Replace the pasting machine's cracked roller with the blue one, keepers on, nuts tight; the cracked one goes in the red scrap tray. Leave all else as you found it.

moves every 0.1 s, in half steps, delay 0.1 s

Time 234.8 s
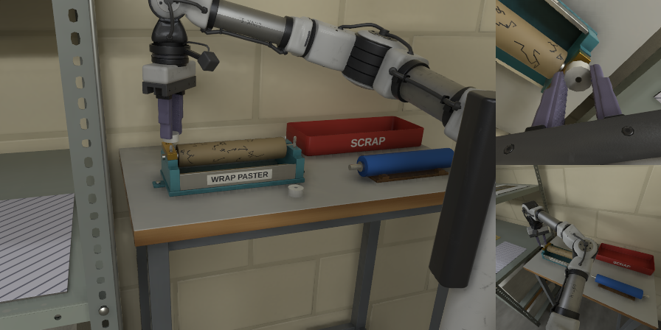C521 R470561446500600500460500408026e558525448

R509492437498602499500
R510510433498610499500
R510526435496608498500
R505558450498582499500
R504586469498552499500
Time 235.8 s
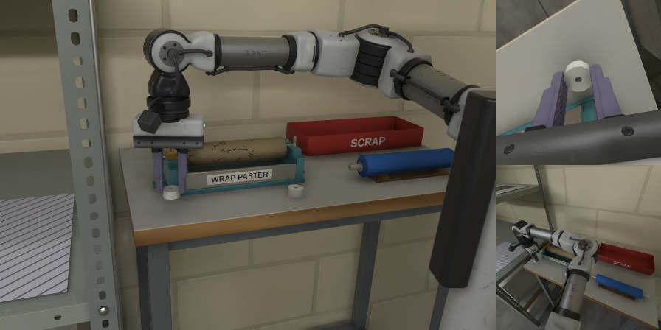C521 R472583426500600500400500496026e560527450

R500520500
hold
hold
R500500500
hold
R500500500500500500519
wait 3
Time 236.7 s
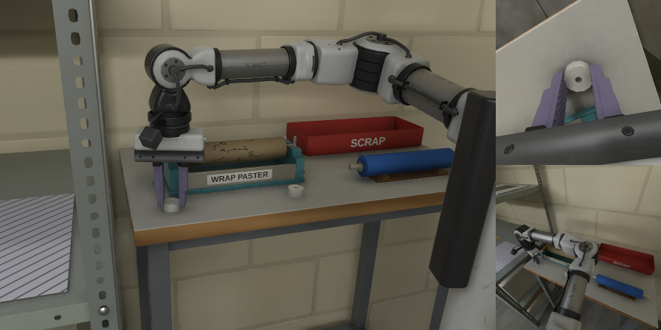C521 R472586426500600500400500496026e560528450

hold
hold
hold
hold
R500476500500500500540
R500448500500500500540
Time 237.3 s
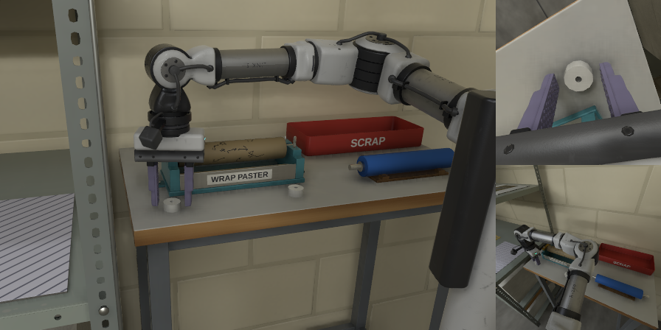C521 R472586426500600500400500496045e560528450

R499418502500500500535
R500402504500504500500
R498398516500522500500
R493408532500546500500
R489438554500574500500
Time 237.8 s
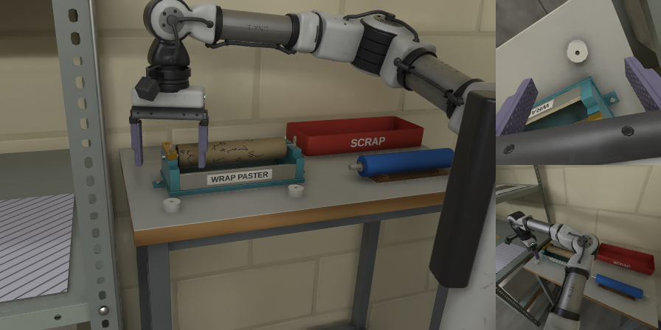C521 R472564428500600500400500507094e560516447

R489468569498596499500
R487492579499608497500
R485506578499608497500
R485524572500600500500
R489542563500588500500
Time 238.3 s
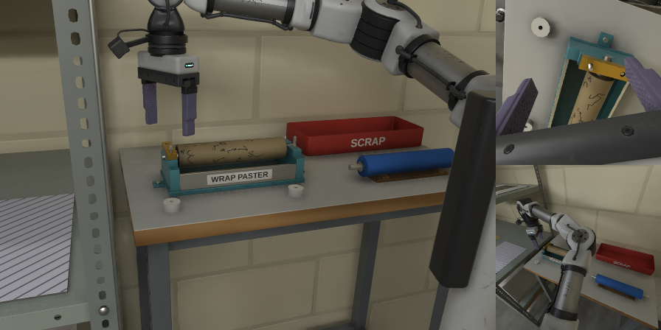C521 R469558445501600499434501575094e559513445

R495552539500554500500
R496550514500522500500
R500540500
R501528498502500501460
R500516500502498501460
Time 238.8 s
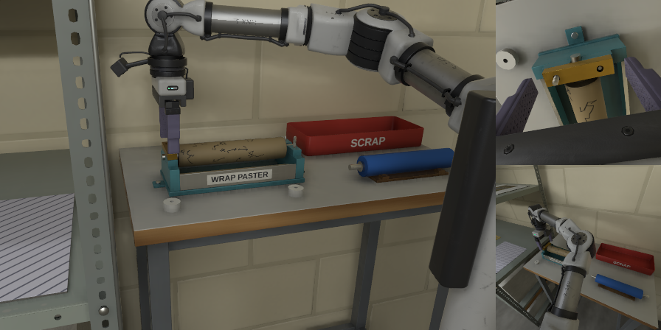C521 R467569453500600499471501596094e558517446

R500506500500500500460
R500500500500500500460
R500500500500500500460
R500500500500498500490
R500500500500500500490
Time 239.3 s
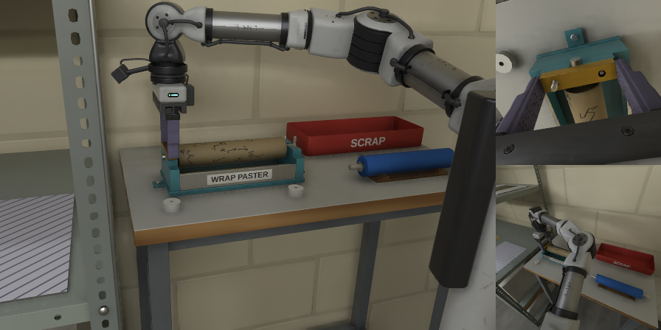C521 R468571453500600500471500596076e558518446

R500500500500500500490
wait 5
R500486500
R500474500
R500460500
R503454497500496500500
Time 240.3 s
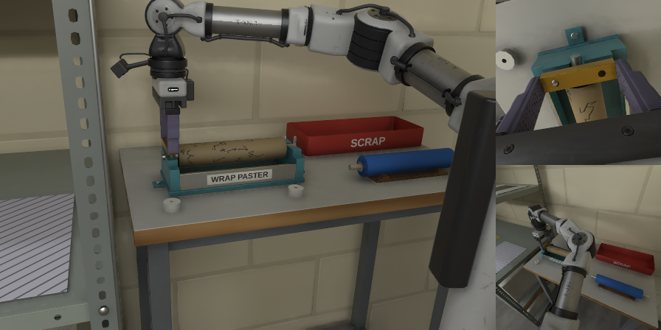C521 R468568453500600500471500596076e558517446

R521452485500468500500
R544458473502436501500
R563472463502412501500
R573488454500398500500
R578498452500390500500
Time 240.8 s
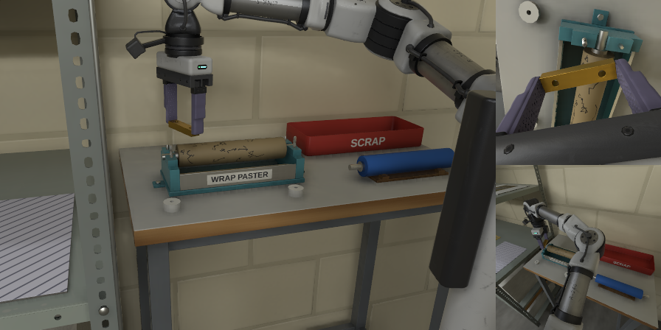C521 R477558447500600501430499571076e566512447

R578502452500388500500
R578512452500390500500
R574530453500396500500
R553562466500424500500
R530588480500454500500
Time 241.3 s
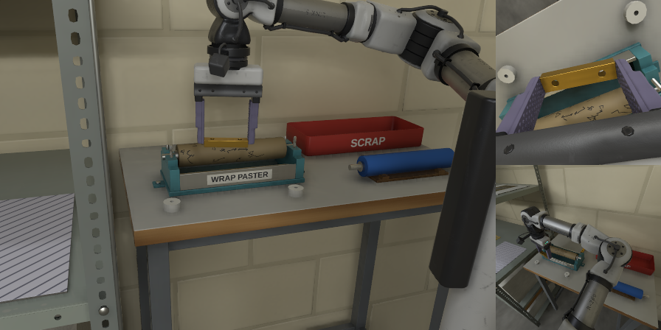C521 R496562435499600500401499483076e583517454

R511596489
R504584495
R501564498500500500500
R500546500
R500530500
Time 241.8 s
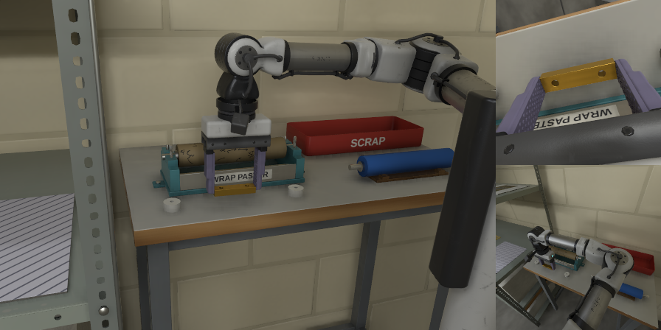C521 R499583433500600500404500471076e587529457

R500518500
R500508500
hold
R500500500
hold
R500500500500500500516
hold
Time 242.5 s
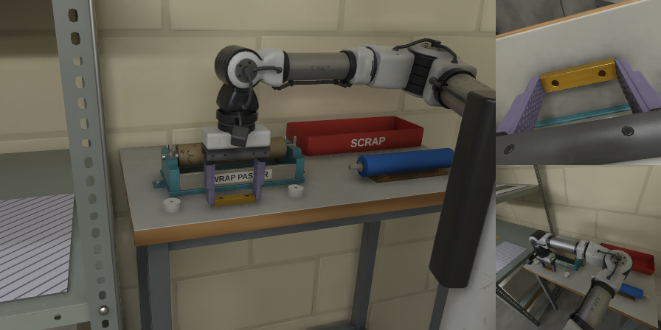C521 R499587433500600500404500471076e587531457

hold
hold
hold
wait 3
R500476500
R500450500
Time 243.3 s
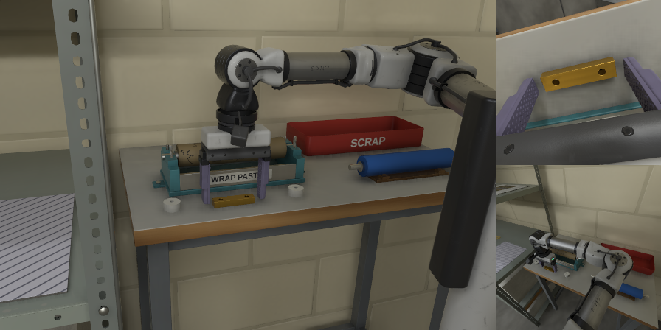C521 R499587433500600500404500471092e587531457

R499424502
R500408504500504500474
R500404515498524499500
R498414532499548497500
R496442550499574497500
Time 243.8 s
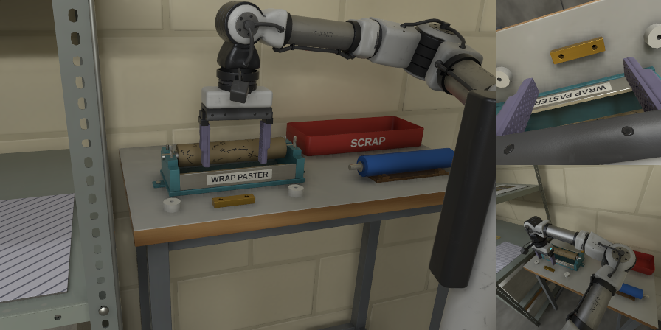C521 R499565435500600500402500482092e587519455

R496470563500594500500
R498490568500604500500
R496498568500604500500
R496506568498604499500
R496518568498602499500
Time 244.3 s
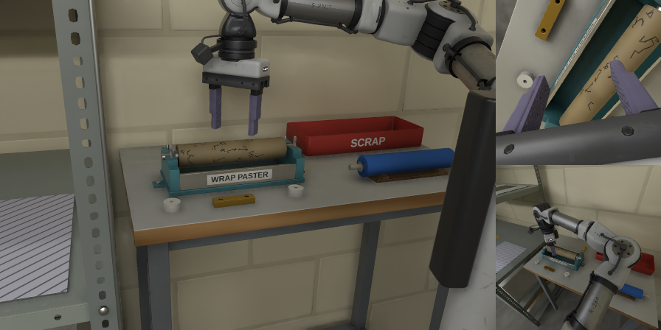C521 R498559450500600500416500555066e588513453

R497542559500588500500
R497564544500568500500
R499570523500538500500
R500560506500514500500
R500544500
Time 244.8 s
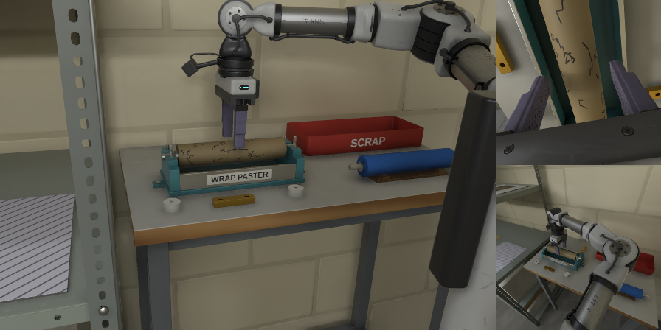C521 R497572463500600500471500596066e588516454

R500530500500500500460
R500514500500498500460
R499504497500498500460
hold
R500500500500500500460
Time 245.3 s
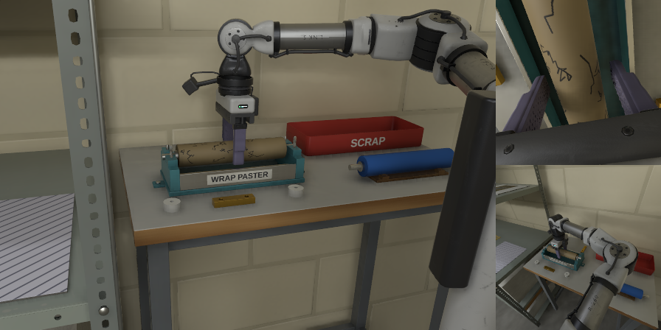C521 R497578463500600500470500596059e588518455

R500500500500500500460
R500500500500500500490
R500500500500500500490
R500500500500500500490
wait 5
R500488500
R500474500
R500456500
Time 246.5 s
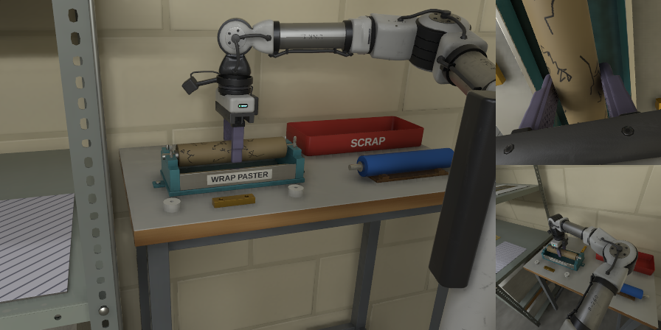C521 R497576463500600500470501596043e588517454

R502446501
R508428508
R519420517e512486496
R543434537e534498501
R567462558
